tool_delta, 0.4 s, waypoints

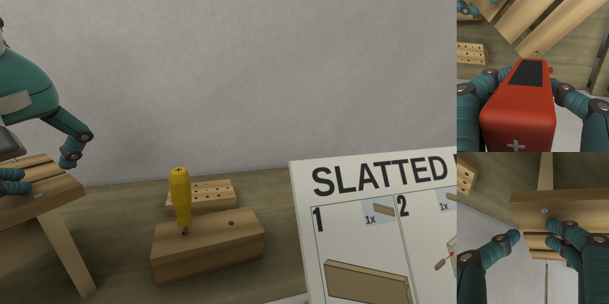R -239 98 185, -34 85 40, -62 12 -78, 30, tips 0 -24 145, 12 23 147, -12 23 147. L -381 -44 262, 8 100 2, -98 8 -20, 34, tips 0 23 142, 12 -29 146, -12 -29 147. Base. Head 0 22. Camera 1071, 0 37 93, 100 0 0

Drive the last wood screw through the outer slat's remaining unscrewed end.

R503501505501501499505t500500500i500509503m500500500 L500502514500502501485t500459475i500541482m500541483
